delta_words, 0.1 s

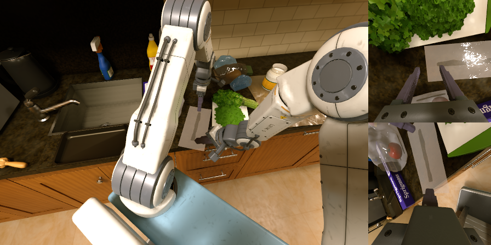R 58 550 350, -51 76 40, 60 64 -47, 0. L 82 566 576, 0 100 0, -22 0 -98, 52. Camera 599, 0 78 63, 100 0 0

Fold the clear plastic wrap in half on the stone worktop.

R right 0 L down 18 near 2 tipaway 0
